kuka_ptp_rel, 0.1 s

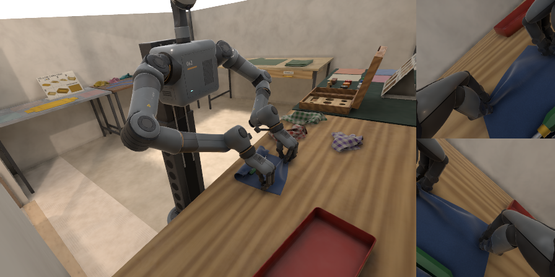R joints 42 57 -87 116 5 -62 96, 488 -115 818, 2 1 -100, 100 2 2, 0, tips 16 40 124, 24 49 125, 6 49 125, -13 49 121. L joints 31 48 -73 111 6 -61 78, 499 74 817, 1 -1 -100, -99 15 -2, 0, tips 16 -35 124, 24 -49 125, 6 -49 125, -13 -47 121. Torso joints 707. Base. Camera 749 -716 1379, -58 66 -47, 78 61 -11

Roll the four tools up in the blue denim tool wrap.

R: PTP_REL {A1 0.28, A2 0.25, A3 0.25, A4 0.52, A5 0.78, A6 -0.23, A7 -0.37}
R: GRIP(40.0)
R: SET_thumb({thumb_x 0.1, thumb_y -10.5, thumb_z -0.1})
R: SET_index({index_x 1.1, index_y 9.6, index_z -0.3})
R: SET_middle({middle_x 0.0, middle_y 9.8, middle_z 0.0})
R: SET_ring({ring_x -1.1, ring_y 11.2, ring_z -0.2})
